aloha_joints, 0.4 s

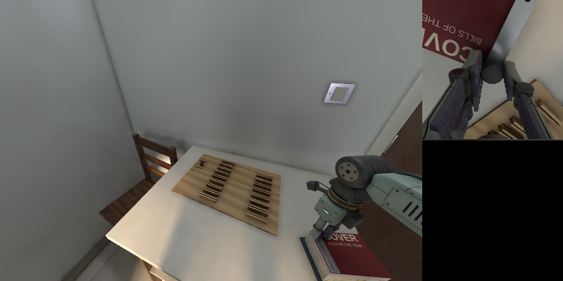R joints 103 112 -83 118 113 -85 165, 542 -263 92, 0 0 -100, -52 85 0, 24. Torso joints 617. Base. Camera 245 18 551, 85 17 -50, 20 -98 0
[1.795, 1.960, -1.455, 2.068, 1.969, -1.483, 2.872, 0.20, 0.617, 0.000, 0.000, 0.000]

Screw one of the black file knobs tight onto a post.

[1.794, 1.962, -1.453, 2.065, 1.972, -1.485, 2.879, 0.32, 0.617, 0.000, 0.000, 0.000]
